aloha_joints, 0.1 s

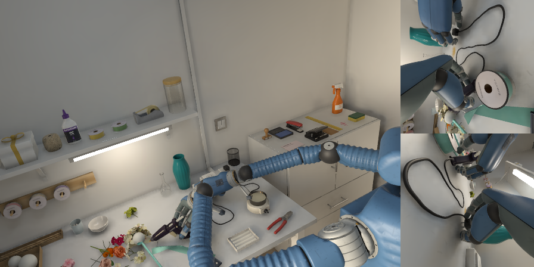R joints 93 -19 68 44 -116 -16 0, 847 407 33, 70 11 -70, 6 98 21, 51, tips 27 36 198, 37 113 200, 7 113 199, -22 115 194. L joints 57 72 131 107 51 79 173, 668 628 39, 4 61 -79, -90 37 24, 48, tips 26 -37 198, 37 -111 200, 7 -111 200, -22 -112 194. Torso joints 61. Camera -441 898 1082, 84 -34 -43, -44 -89 -15
[1.000, 1.254, 2.286, 1.875, 0.887, 1.385, 3.019, 0.31, 0.026, -0.037, 0.198, 0.037, -0.111, 0.200, 0.007, -0.111, 0.200, -0.022, -0.112, 0.194, 1.617, -0.338, 1.189, 0.776, -2.030, -0.282, -0.003, 0.33, 0.027, 0.036, 0.198, 0.037, 0.113, 0.200, 0.007, 0.113, 0.199, -0.022, 0.115, 0.194, 0.061]

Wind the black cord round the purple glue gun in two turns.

[0.999, 1.254, 2.284, 1.876, 0.885, 1.386, 3.020, 0.25, 0.026, -0.042, 0.198, 0.037, -0.104, 0.200, 0.007, -0.106, 0.200, -0.022, -0.107, 0.194, 1.614, -0.338, 1.188, 0.774, -2.033, -0.280, -0.001, 0.28, 0.027, 0.041, 0.198, 0.037, 0.108, 0.200, 0.007, 0.109, 0.199, -0.022, 0.109, 0.194, 0.061]
